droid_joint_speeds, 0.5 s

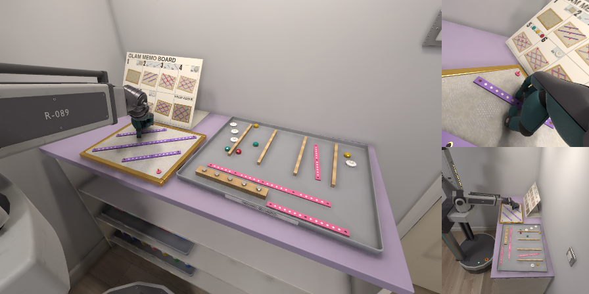R joints -24 72 43 24 -39 -29, 564 306 15, -7 8 -99, 75 66 0, 6, tips 17 29 104, 18 66 105, 7 35 82, -8 30 73, -17 31 63. Torso joints 674. Base. Camera 124 -349 458, 69 42 -58, 51 -86 -1

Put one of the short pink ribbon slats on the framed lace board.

[0.00, 0.04, -0.007, -0.02, -0.04, 0.03, 0.94, 0.000, 0.000, 0.000, 0.000, 0.000, 0.000, 0.000, 0.001, 0.004, 0.000, 0.002, 0.004, 0.000, 0.002, 0.007, 0.000, 0.000, 0.000, 0.000]
